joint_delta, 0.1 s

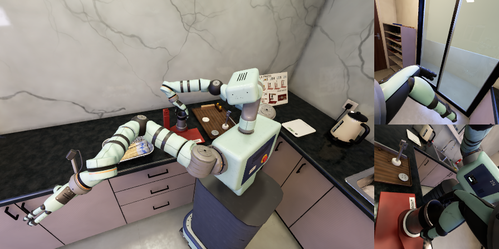R joints 109 18 -97 48 -106 149 -30, 481 -27 224, 0 1 -100, -94 -33 0, 64, tips 13 1 104, 18 77 105, 3 78 106. L joints 98 33 87 120 -28 -81 29, 243 709 396, 67 47 -57, 58 -82 0, 81, tips 13 10 103, 18 -89 104, 3 -90 105. Torso joints 266. Base. Camera -205 582 918, 55 -53 -64, -67 -74 5

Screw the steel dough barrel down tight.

R560474415552470476279501t500500500i500500500m500500500 L500499500500499500500500 B500500500
